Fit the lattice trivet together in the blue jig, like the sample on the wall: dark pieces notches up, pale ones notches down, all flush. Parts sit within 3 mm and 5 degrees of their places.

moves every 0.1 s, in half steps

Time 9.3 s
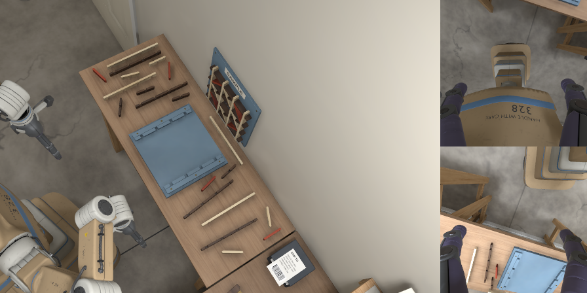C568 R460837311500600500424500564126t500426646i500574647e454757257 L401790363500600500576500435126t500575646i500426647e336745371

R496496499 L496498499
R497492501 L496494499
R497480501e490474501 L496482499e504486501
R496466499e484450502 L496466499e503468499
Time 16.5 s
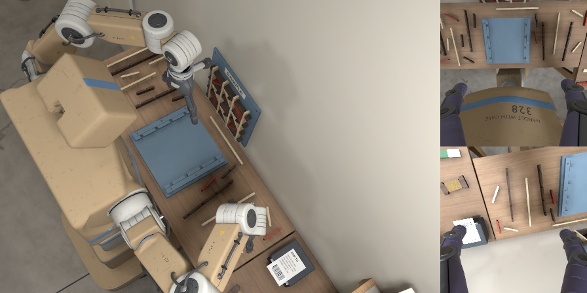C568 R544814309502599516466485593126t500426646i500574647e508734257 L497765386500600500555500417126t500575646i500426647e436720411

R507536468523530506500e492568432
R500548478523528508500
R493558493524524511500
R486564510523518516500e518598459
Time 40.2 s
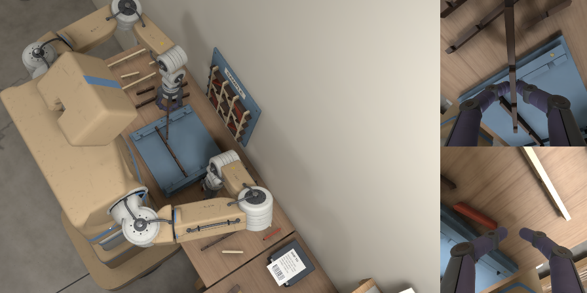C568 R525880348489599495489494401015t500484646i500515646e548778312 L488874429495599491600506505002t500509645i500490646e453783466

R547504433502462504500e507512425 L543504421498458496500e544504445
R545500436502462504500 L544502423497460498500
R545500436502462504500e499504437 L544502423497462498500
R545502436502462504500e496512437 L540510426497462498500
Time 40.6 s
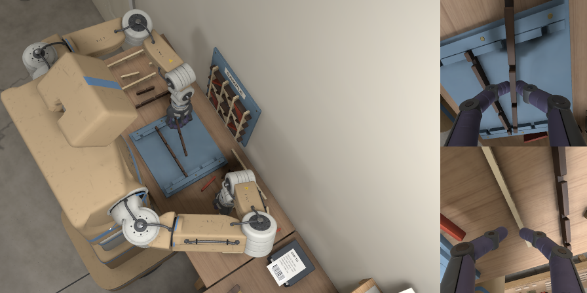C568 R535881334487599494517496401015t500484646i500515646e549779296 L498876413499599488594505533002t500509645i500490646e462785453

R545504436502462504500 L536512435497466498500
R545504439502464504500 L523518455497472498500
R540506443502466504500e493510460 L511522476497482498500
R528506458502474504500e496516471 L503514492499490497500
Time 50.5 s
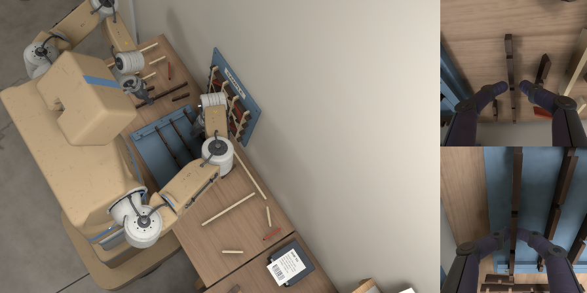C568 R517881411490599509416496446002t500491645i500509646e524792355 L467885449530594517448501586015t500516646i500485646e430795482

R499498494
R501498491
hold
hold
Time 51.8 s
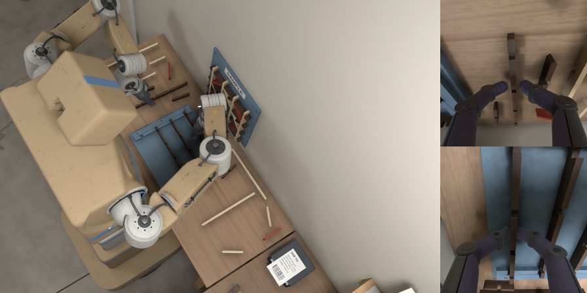C568 R518885411490599508416495446002t500491645i500509646e523794356 L468888448529594518448500586015t500516646i500485646e432797481

R497502498 L501504498
R498502496503500499500 L503504499
R499502494504500501500 L501504498
R500504493505500503500 L501504498
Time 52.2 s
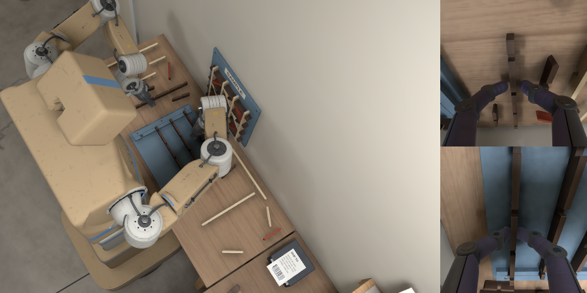C568 R518885411490599509416496446002t500491645i500509646e524795355 L468889449529594518448500586015t500516646i500485646e431798481

R500506493507500504500 L501504498
hold
hold
hold
L499498497
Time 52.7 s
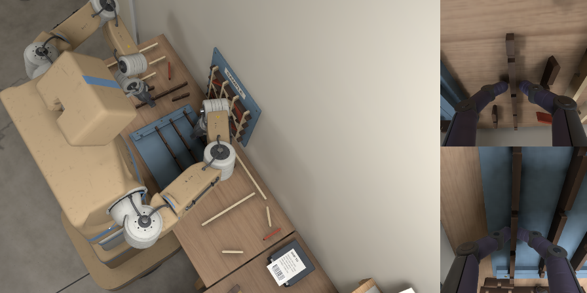C568 R518886411488599512416496446002t500491645i500509646e526795353 L468890449529594518448500586015t500516646i500485646e431799481

hold
R499502494
R499496494
R499492494
R501486496
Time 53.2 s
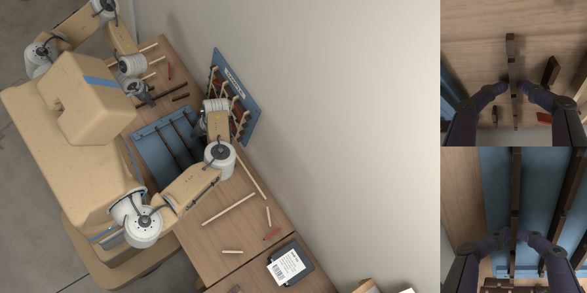C568 R518885411488599512416496446002t500491645i500509646e526795352 L469890449529594518448500586015t500516646i500485646e431799481

R499480497
R498482496
R498486496 L499496497
hold
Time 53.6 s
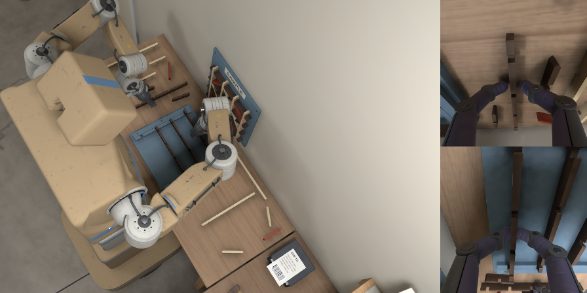C568 R518882411488599512416496446002t500491645i500509646e527794352 L469890449529594518448500586015t500516646i500485646e431799481

hold
hold
hold
R499494497495502497500
R500492500490502493500
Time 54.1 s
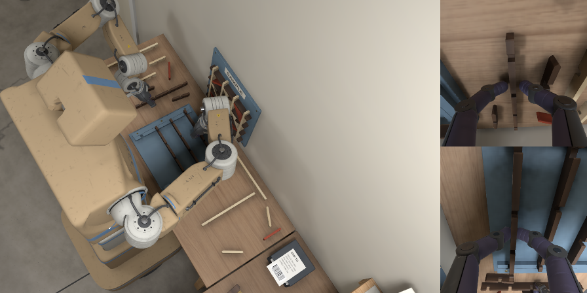C568 R518882411489599511416496446002t500491645i500509646e526793353 L469890449529594518448500586015t500516646i500485646e431799481

R500494500
R498500499
R499506494
R499510494
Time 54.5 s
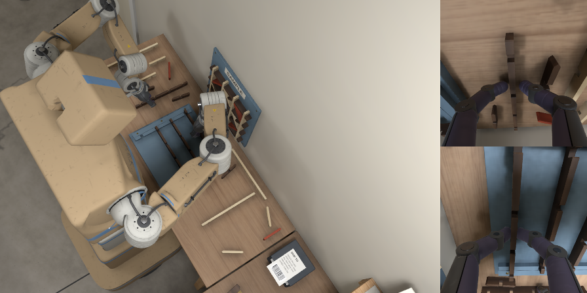C568 R518882411491599507416496447002t500491645i500509646e523793356 L469890449529594518448500586015t500516646i500485646e431799481

R498510496
R497508498500500500500
R498506499
R498502499
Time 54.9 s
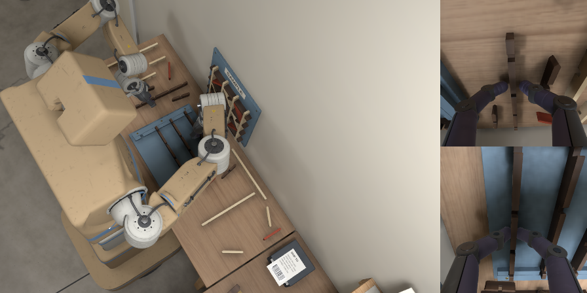C568 R518885411491599507416496447002t500491645i500509646e522794357 L469890449529594518448500586015t500516646i500485646e431799481

R498502496502500501500
R498502496503500502500
R498504496505500503500
R499504494507500504500
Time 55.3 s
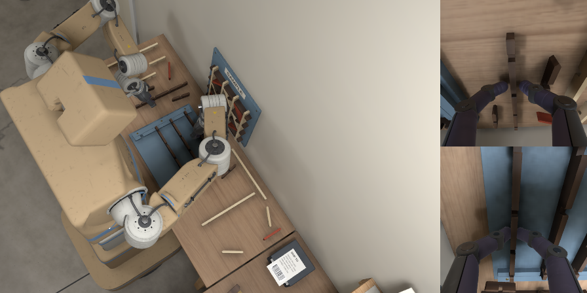C568 R518886411489599509416496447002t500491645i500509646e523795355 L469890449529594518448500586015t500516646i500485646e431799481

R499502494
hold
hold
Rt500514493i500479489 Lt500496500i500504500
Rt500504498i500493497
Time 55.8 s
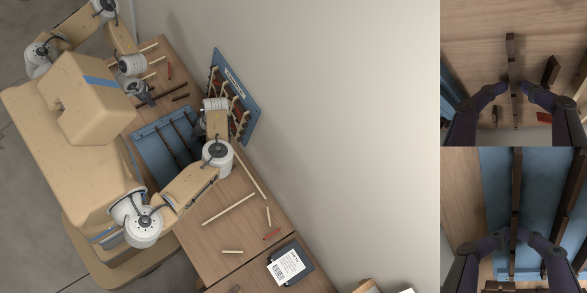C568 R518886411488599511416496446002t500491645i500509646e525796354 L469890449529594518448500586013t500515646i500485646e431799481

Rt500499500i500501500 Lt500496500i500504500
Rt500497500i500503500 Lt500496500i500505500
Rt500497500i500503500 Lt500496500
Lt500499500i500501500
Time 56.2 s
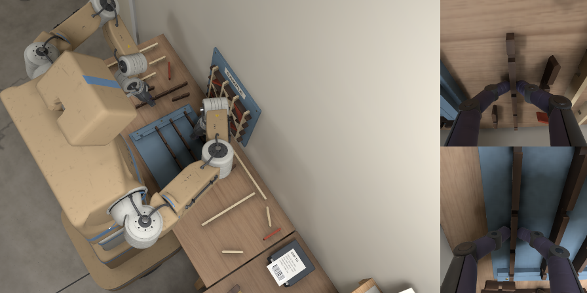C568 R518886411488599511416496446008t500487645i500512646e525796354 L469890449529594518448500586005t500511646i500489647e431799481

Ri500502500 Lt500492496i500513494
Rt500498500i500502500 Lt500485492i500524487
Ri500502500 Lt500480489i500530482
Rt500498501
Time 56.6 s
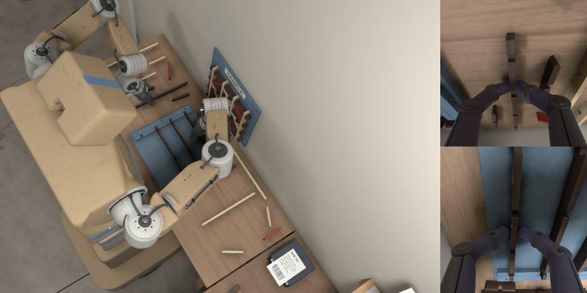C568 R518886411488599511416495446013t500485645i500514646e525796354 L469890449529594518448500586002t500509645i500491646e431799481

L498498496
Ri500501500
R499494494 L499492497
R500482493 L499476497
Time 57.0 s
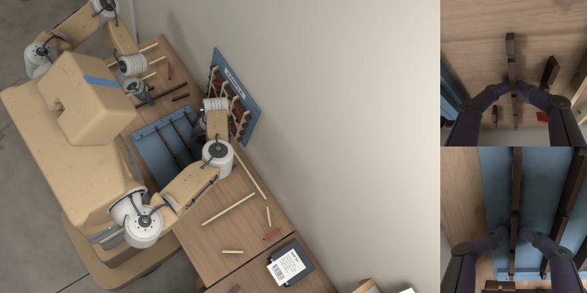C568 R518886411488599511416496447015t500484646i500515646e525796354 L468889449529594518448500586002t500509645i500491646e431799481

R503468488500502500500 L501458496
R508464474499514502500 L501440491500504500500e520446499
R513468458497526501500 L501432488501510503500e524426499
R520476444494534501500 L501436481501520506500e517432499
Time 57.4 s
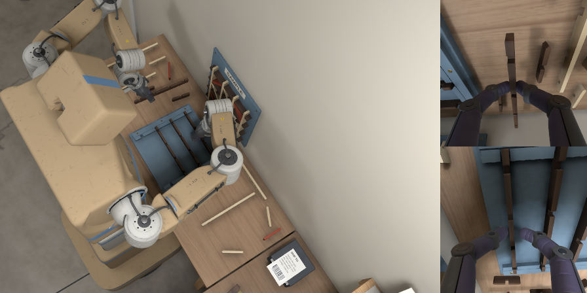C568 R520880405489599511410495457015t500484646i500515646e531793348 L469878448530594516453500588002t500509645i500491646e434789481

R522484438492536502500e536488457 L501448474499530509500e499450502
R522490435492538502500e534486456 L500458464499538509500e504464501
R522492435492538502500e532492452 L500468457497540508500
R523492436494536501500e529494452 L502474451498540506500
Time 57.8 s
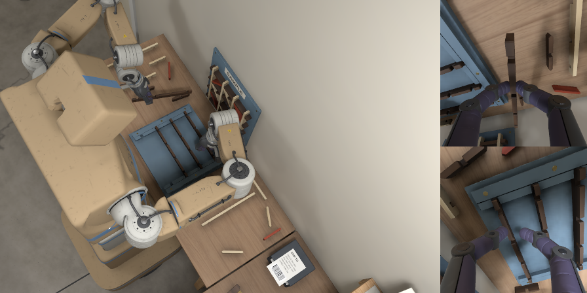C568 R525878392491599509402493484015t500484646i500515646e538791338 L469870440528596507478499597002t500509645i500491646e436780480

R523494433494538501500e528490451 L502482446498540506500
R522496435494538501500e524490453 L501490445497540505500
R523498433493538500500 L501494445495540504500
R523498433493538500500e519492453 L499498444496542502500
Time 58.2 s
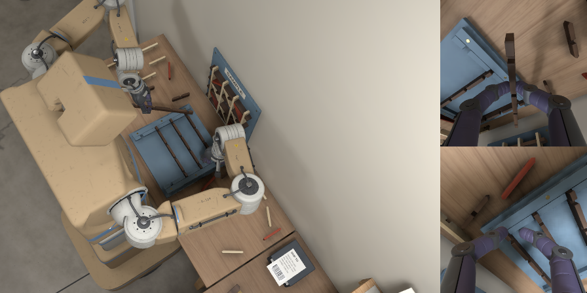C568 R530878379494600507401493511015t500484646i500515646e544789327 L469869429525597498506501600002t500509645i500491646e440779478

R522498438494538501500e517488453 L501500445496540502500
R522498438494538501500e514490457 L501502445494540501500
R522498438493538500500 L501502445496540499500
R520500437494538498500 L499504447497540498500
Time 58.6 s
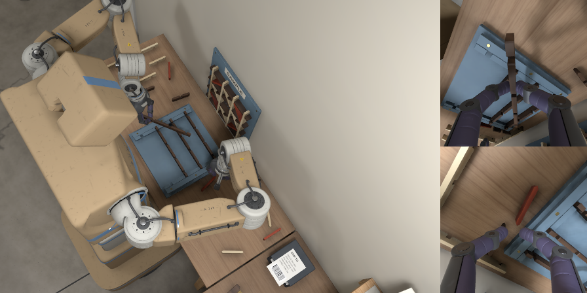C568 R535878366495600504408494538015t500484646i500515646e547787317 L470870418523597488535503594002t500509645i500491646e444782475

R522500435496538499500 L501506445495540497500
R522502435496538499500 L499508447493540496500e504534493
R523504436496538499500 L498510448493540496500
R522504438495538497500 L500512450494540494500
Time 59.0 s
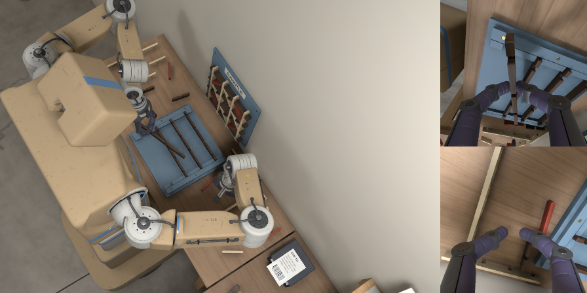C568 R540879353497600503422496562015t500484646i500515646e548788304 L470872406520595478560506579002t500509645i500491646e447788472

R522506438495538497500 L500514450496540492500
R520510441497536498500 L499518451494538491500
R519514446497536498500 L498522456494538491500
R510520463497530498500 L498526470494532491500
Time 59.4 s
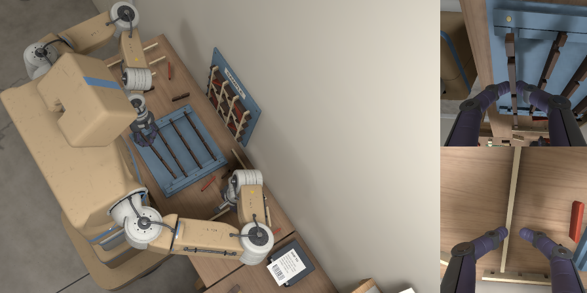C568 R545882341499600501441499580015t500484646i500515646e548790294 L471876396518593469580504560002t500509645i500491646e448794469

R503522481497520498500 L497526486496524492500
R500514493498510499500 L497516498498514496500
L497504501
hold
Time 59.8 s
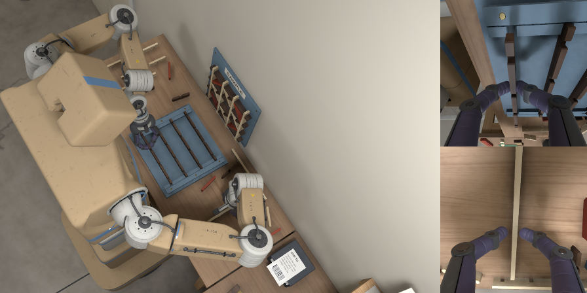C568 R546885340499600500446500584015t500484646i500515646e548791292 L470880395517593466585503552002t500509645i500491646e447799469

hold
hold
hold
R495496504
R496496507
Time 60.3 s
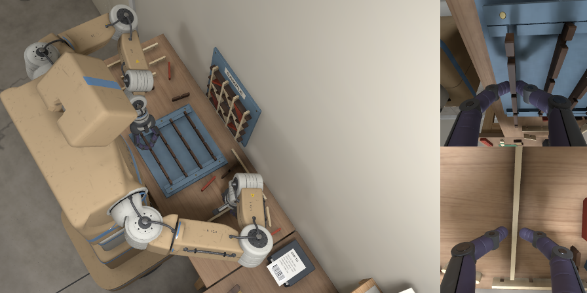C568 R545885340499600500446500584015t500484646i500515646e548791292 L471880395517593466585503553002t500509645i500491646e447799469

hold
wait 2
R497498501
R497502501 L497500501502500501500
R496508499 L499500502505500503500
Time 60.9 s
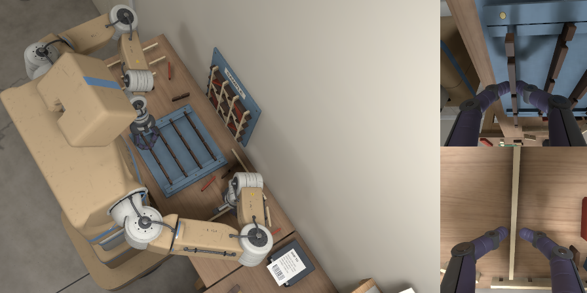C568 R545885341499600500446500584015t500484646i500515646e548792293 L470880395517593467585503553002t500509645i500491646e447799469

R496510499 L499500502505500503500
L497504501
R497502501 L497508501502500501500
L497510501
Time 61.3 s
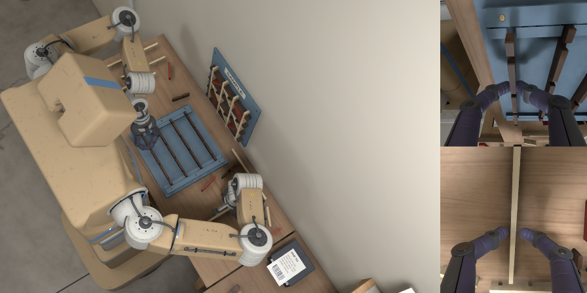C568 R545887340499600500446500584015t500484646i500515646e547793293 L471881396515594469585503553002t500509645i500491646e449799467

R497500501 L496510499
R497500501 L497510498
R497500501 L498508499
R497502501 L498506499
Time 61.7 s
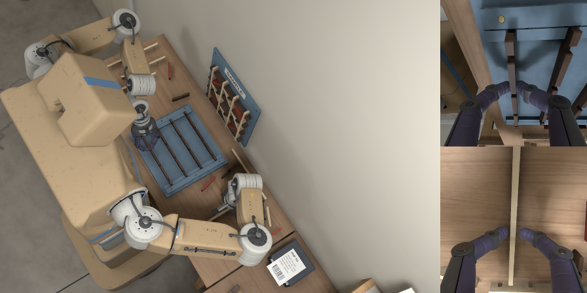C568 R545887341499600500446500584015t500484646i500515646e547793293 L471884395515594469585504553002t500509645i500491646e449801467

R497502501 L498504499
R497502501 L498504499499500497500
R497502501 L497504501498500496500
R496502499 L496506502495500497500
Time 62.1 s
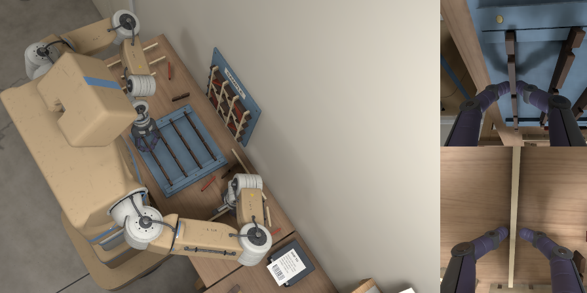C568 R545889341499600500446500584015t500484646i500515646e547794294 L471885395516594469585503553002t500509645i500491646e448802467

R496502499 L495508504493500496500
R497502501 L496506502
hold
R498498499
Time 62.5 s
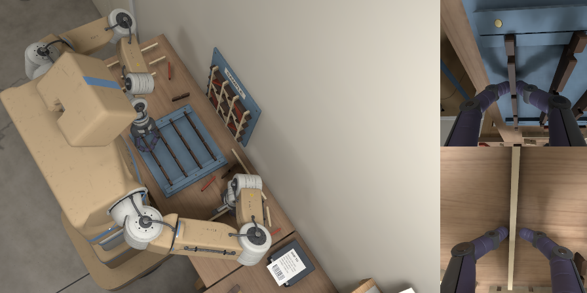C568 R545890341499600500446500584015t500484646i500515646e547794294 L471886396518592466585503553001t500509645i500491646e444804469

hold
hold
L497494501
L497488501
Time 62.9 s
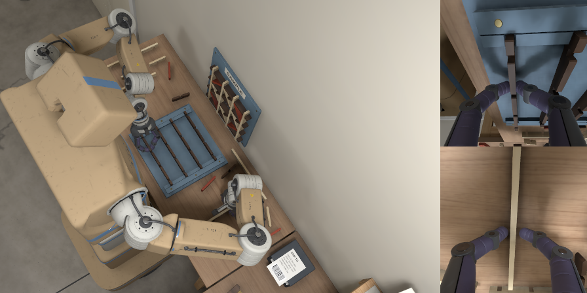C568 R545890341499600500446500584015t500484646i500515646e547794294 L471886396518592466585503553002t500509645i500491646e444804469

L497480498
L497478498
L497478501
L497480501
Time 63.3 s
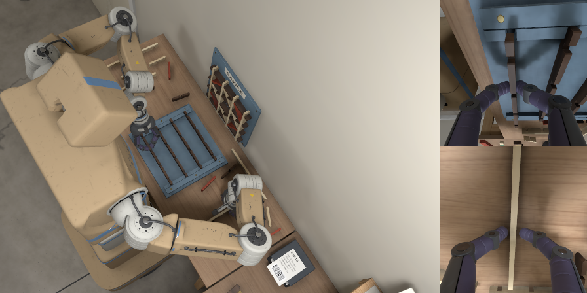C568 R545890341499600500446500584015t500484646i500515646e547794294 L471882396518592466585503553002t500509645i500491646e445801470

hold
hold
hold
L497494501
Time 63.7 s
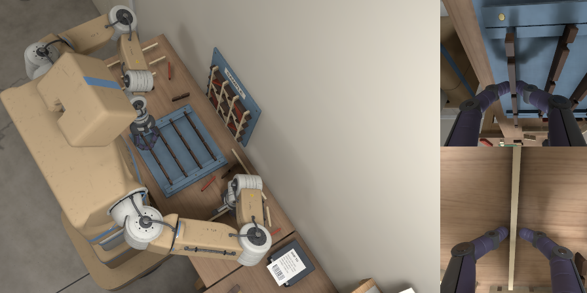C568 R545890341499600500446500584015t500484646i500515646e547794294 L471881396518592466585503553002t500509645i500491646e446800470

L499490502502500504500
L499486502506500506500
L500492500
L498500499
